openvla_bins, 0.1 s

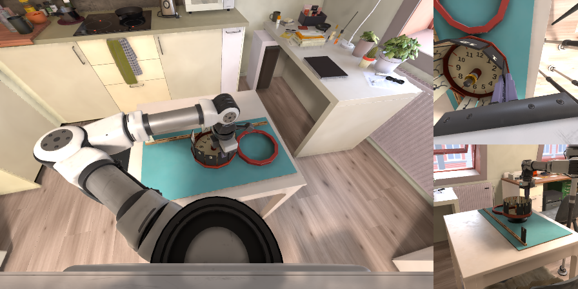R 25 34 617, 1 58 81, 40 74 -54, 3. Base. Head 0 54. Camera 1421, 0 -59 -81

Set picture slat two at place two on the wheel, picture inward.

128 129 129 128 128 128 0 128 128 128 128 128
